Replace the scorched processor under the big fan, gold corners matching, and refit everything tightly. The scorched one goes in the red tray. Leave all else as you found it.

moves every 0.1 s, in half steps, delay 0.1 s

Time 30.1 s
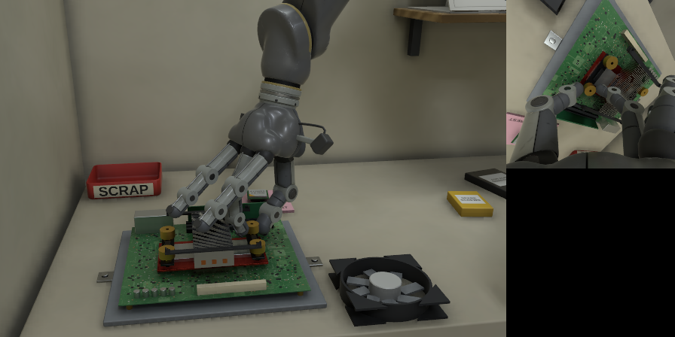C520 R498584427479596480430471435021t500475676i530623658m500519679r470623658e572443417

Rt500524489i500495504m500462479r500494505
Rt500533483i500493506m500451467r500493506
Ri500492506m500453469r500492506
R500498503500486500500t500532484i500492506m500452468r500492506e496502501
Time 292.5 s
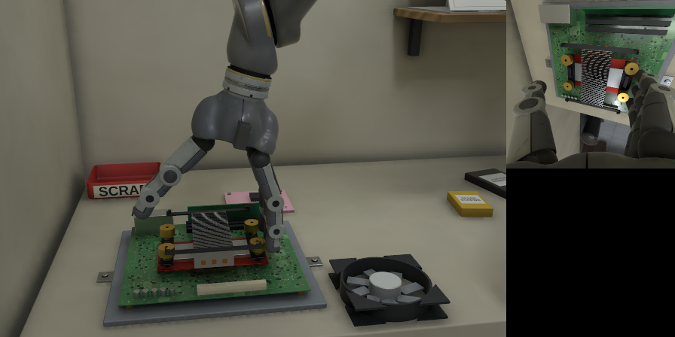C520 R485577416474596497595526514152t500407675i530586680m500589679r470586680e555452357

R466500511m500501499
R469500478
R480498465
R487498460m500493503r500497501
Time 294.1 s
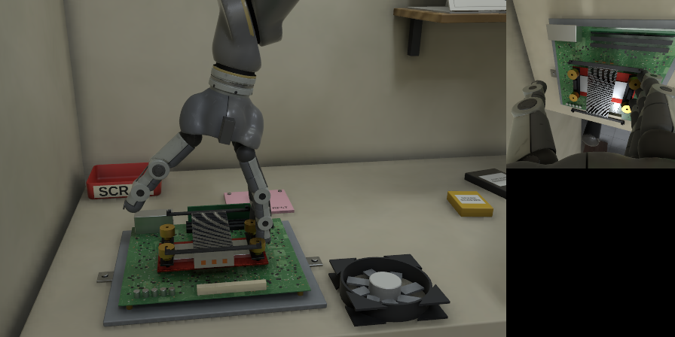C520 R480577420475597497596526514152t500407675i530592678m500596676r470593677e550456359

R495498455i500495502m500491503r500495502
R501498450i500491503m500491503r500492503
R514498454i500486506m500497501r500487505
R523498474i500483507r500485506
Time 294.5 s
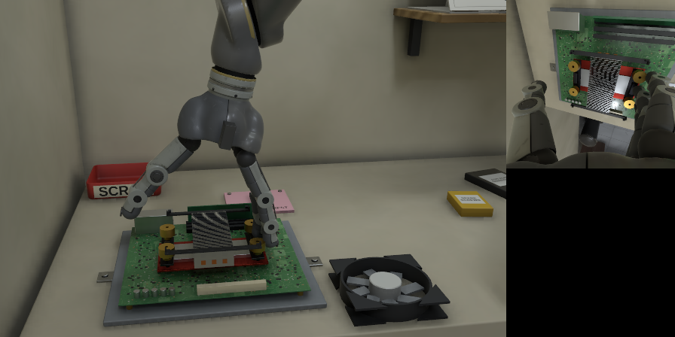C520 R480577415475597497595525516152t500407675i530601673m500589678r470600674e552455356

R527500510i500487505m500501500r500489504
R522500541i500496502r500499501
R498500553i500503499r500503499
R475500545i500505499r500505499
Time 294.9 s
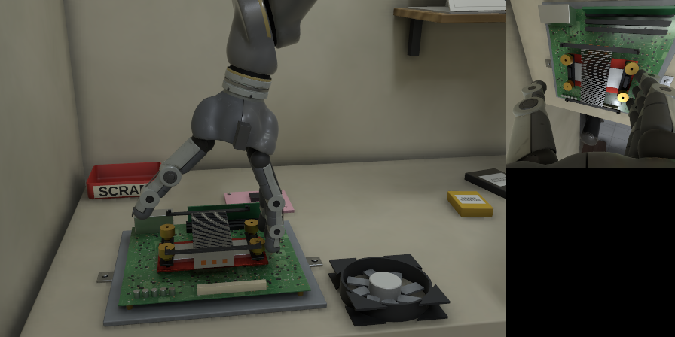C520 R485577416474596497595526514152t500407675i530585680m500590678r470585680e554452357

R466500511r500503499
R469500478
R479498466
R487500460m500493503
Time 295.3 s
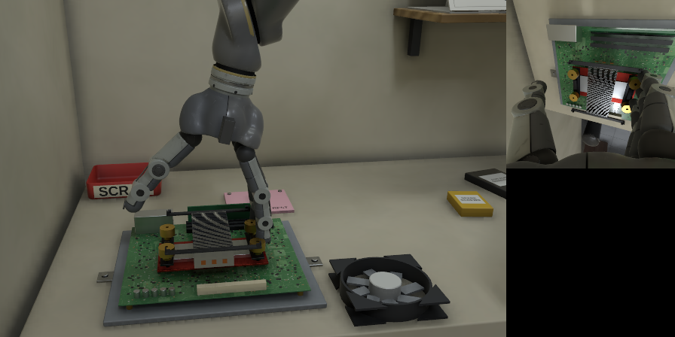C520 R480577420475597497596526514152t500407675i530593678m500596676r470593677e550456359

R495498455i500494502m500491504r500494503
R501498450i500491504m500491504r500491504
R515498455i500485505m500497501r500487505e517490473
R524500475i500483507m500499500r500485506
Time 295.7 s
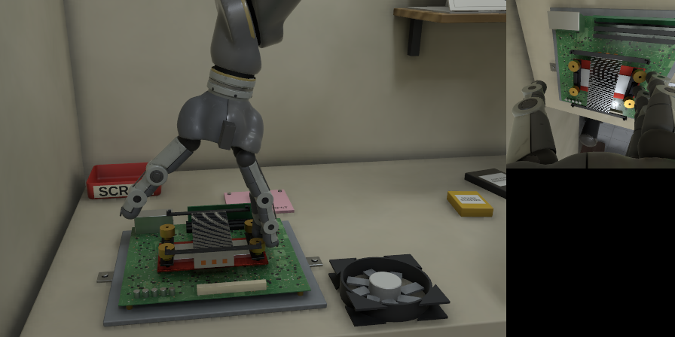C520 R480577415475597497595525516152t500407675i530602673m500589679r470600674e552455356

R527502510i500486505m500501500r500489504
R524500537i500496502r500499501
R513500532i500503499m500501500r500503499
Ri500505498r500505498
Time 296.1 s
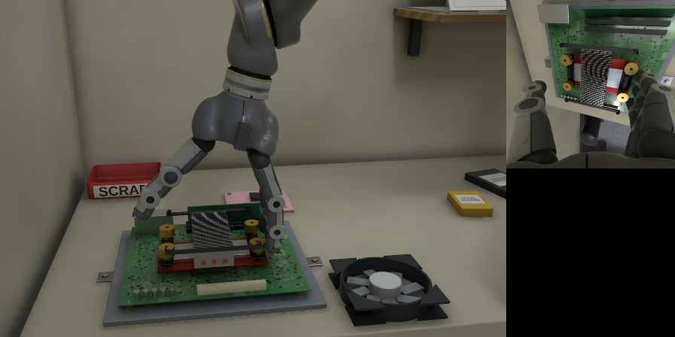C520 R485577416474596497595526514152t500407675i530585680m500590678r470585680e554452356

R502498499i500505498
hold
R501500502
hold
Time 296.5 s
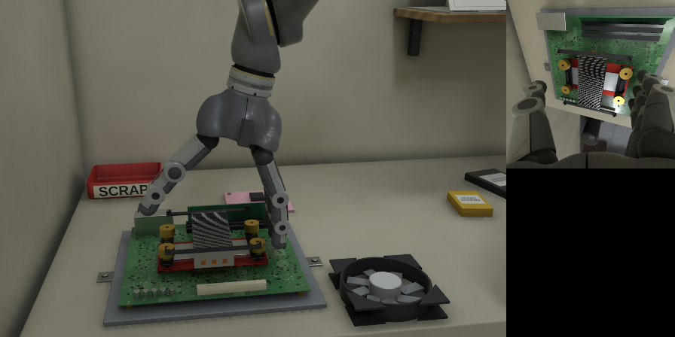C520 R486577417474596497596526513152t500407675i530590678m500590678r470590678e554452357

hold
hold
hold
R483500522
R467500536
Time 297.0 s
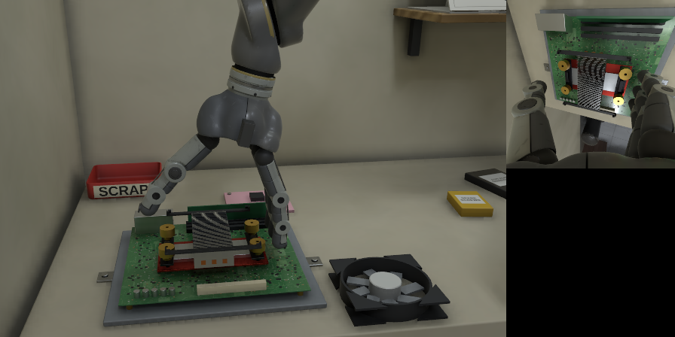C520 R485577418474596497596526513152t500407675i530590678m500590678r470590678e554452357

R463502514
R471500479
R479498463
R488500462m500492503
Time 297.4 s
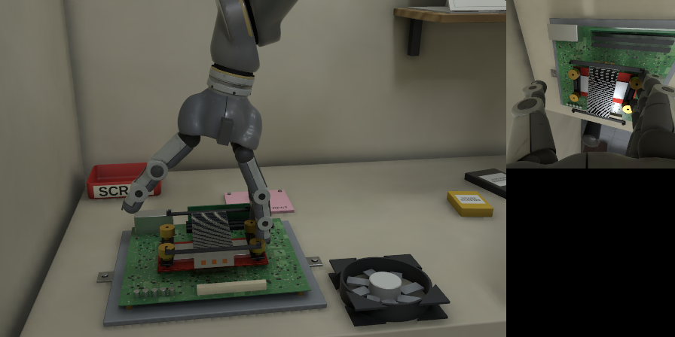C520 R479577420475597498596525514152t500407675i530593677m500597675r470594676e550456359

R496498456i500495503m500491504r500495503
R501498450i500491504m500491503r500491504
R515498455i500486507m500494502r500488506
R524500475i500483507r500485506
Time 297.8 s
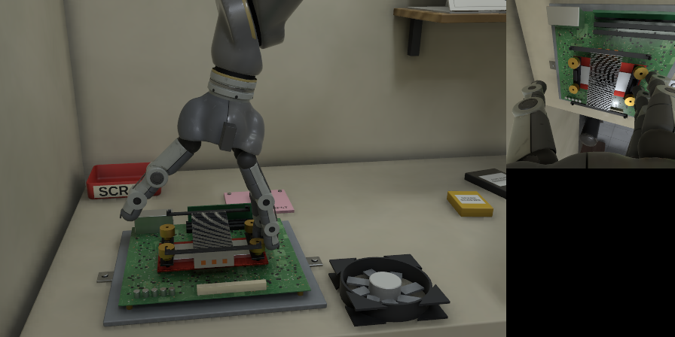C520 R481577413475597497595525516152t500407675i530600674m500589679r470598675e552455356

R527502510i500486505r500489504
R521500539i500495502m500498501r500498501
R496500554i500503499m500502500r500504499
R473500546i500505498m500504499r500505498
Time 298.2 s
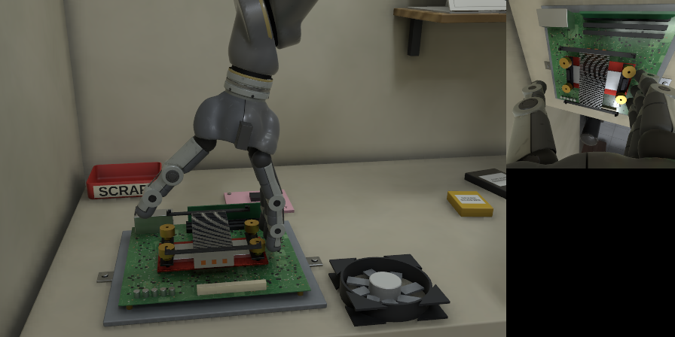C520 R485577418474596497595526514152t500407675i530585680m500587679r470586680e554452357

R466500511
R469500478i500503499
R477498465
R487498460m500493503e508504473
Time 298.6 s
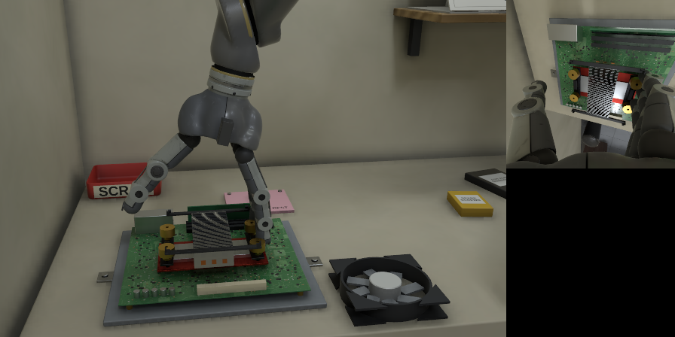C520 R479577420475597497596525514152t500407675i530594677m500597676r470594676e550456360

R495498455i500495502m500491503
R503498449i500491504m500490504r500492504
R515498455i500486506m500493502r500488506
R523500474i500483507r500485506
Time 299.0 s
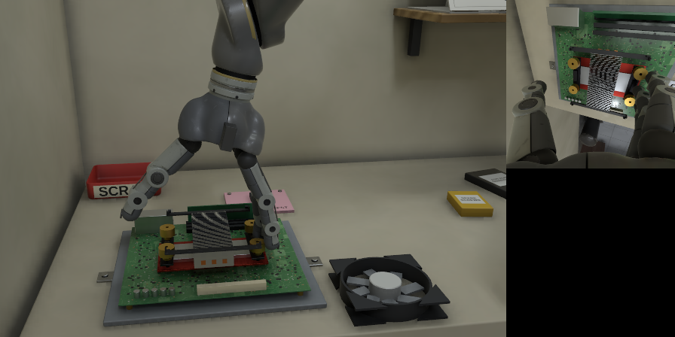C520 R481577413475597497595526516152t500407675i530600674m500589678r470598675e552455355

R527502510i500487505m500497501r500489504
R521500539i500494502r500498500
R498498553i500502499m500501500r500504499
R473500546i500504498m500504499r500505498
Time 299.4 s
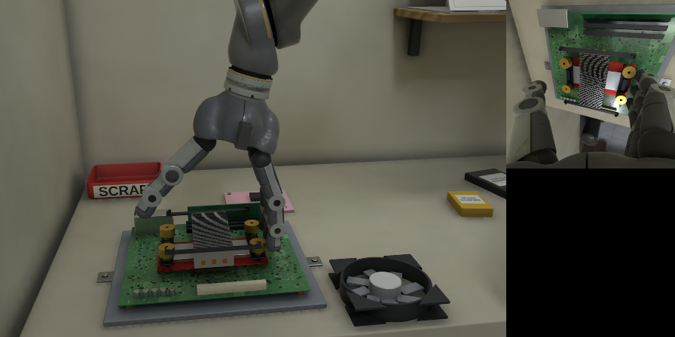C520 R485577418474596497595526514152t500407675i530585680m500586679r470586680e554453357

R466500511i500505499
R471500479i500503499
R479498466
R487500460m500494502
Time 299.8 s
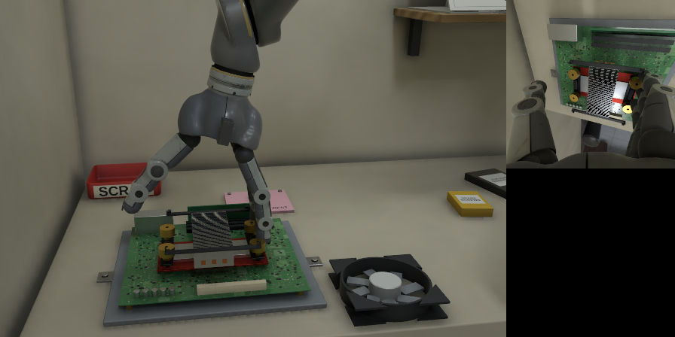C520 R479577420475597497596525514152t500407675i530594677m500597676r470594676e550456359

R495498455m500492503
R502498452i500491504m500491504r500492504
R515498455i500486506m500495502r500488506
R525498473i500483508r500485507
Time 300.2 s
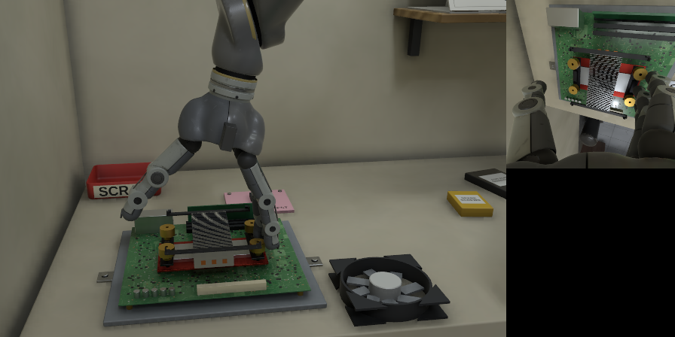C520 R481577414475597497595526516152t500407675i530600674m500590678r470598675e552455356

R528500512i500487506r500489505
R521500539i500497501r500498500
R495502552i500503499m500501500r500503499
R473502546i500505498m500502500r500505498
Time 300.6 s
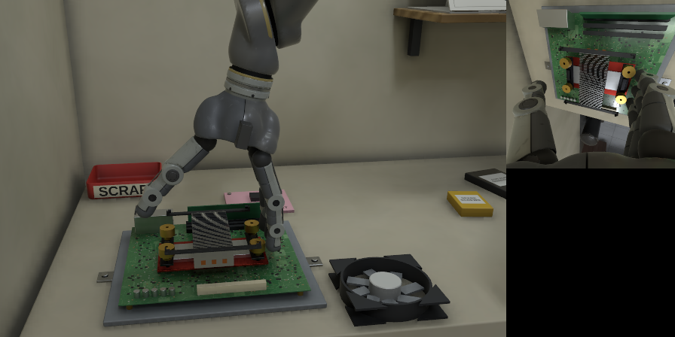C520 R485577418474596497595526514152t500407675i530585680m500588679r470586680e554452357

R466500511m500502499
R471500476r500502499
R479498463i500501499e499510471
R487498460m500493503e505502472
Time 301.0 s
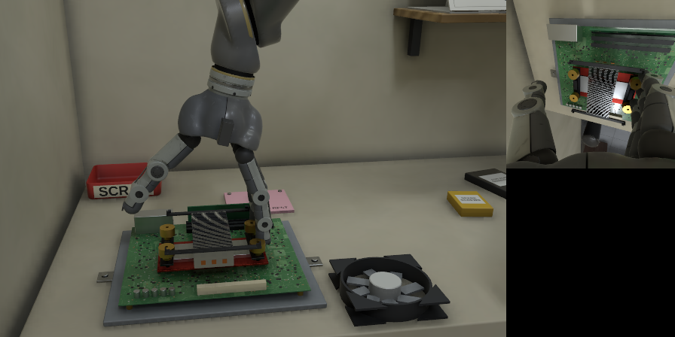C520 R479577420475597497596526514152t500407675i530593677m500597675r470594677e550456360

R495498455m500492504r500495502
R502498452i500491504m500492504r500491504
R513498456i500486506r500487505
R523498474i500483507m500495502r500485506
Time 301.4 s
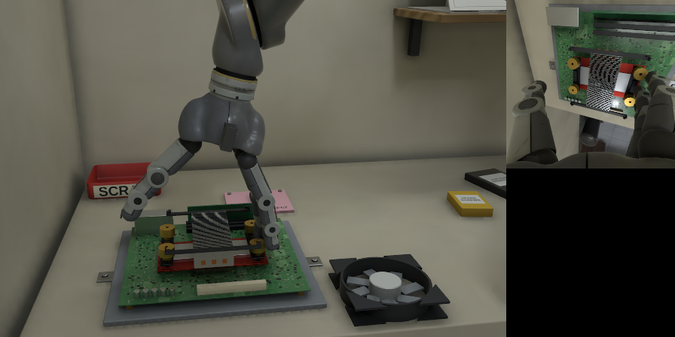C520 R481577413474597497595526516152t500407675i530600674m500590678r470598675e552455356

R528500512i500487506r500489504
R522500541i500497502m500496501r500498501
R497500551i500503499m500501499r500503499
R474500543i500505498m500503498r500505498
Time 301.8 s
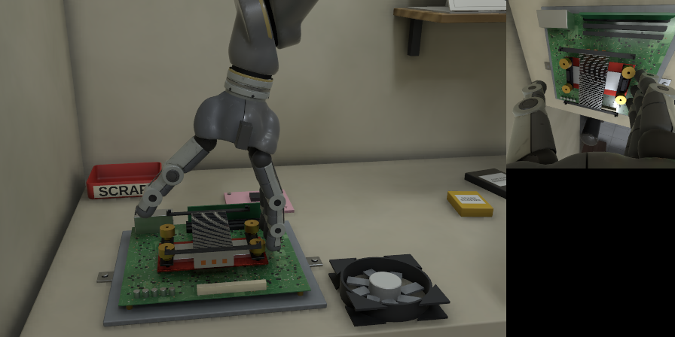C520 R485577418474596497595526514152t500407675i530586680m500586680r470586680e554453357

R466500511m500504498
R471500479
R479498466m500498502r500501500
R487498460m500495503
